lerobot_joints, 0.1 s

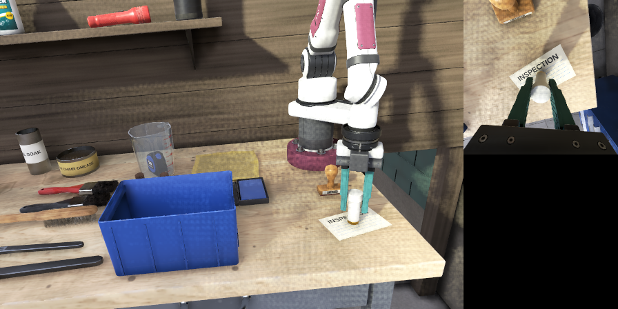R joints -42 32 123 -7 28 13, 244 222 45, 1 0 -100, -38 93 0, 29. Camera 811 430 426, -66 -64 -40, -67 74 -8
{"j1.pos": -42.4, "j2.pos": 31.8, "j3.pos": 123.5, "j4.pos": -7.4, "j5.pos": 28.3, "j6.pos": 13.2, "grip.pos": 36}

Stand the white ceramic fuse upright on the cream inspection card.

{"j1.pos": -42.4, "j2.pos": 31.8, "j3.pos": 123.5, "j4.pos": -7.4, "j5.pos": 28.3, "j6.pos": 13.2, "grip.pos": 59}
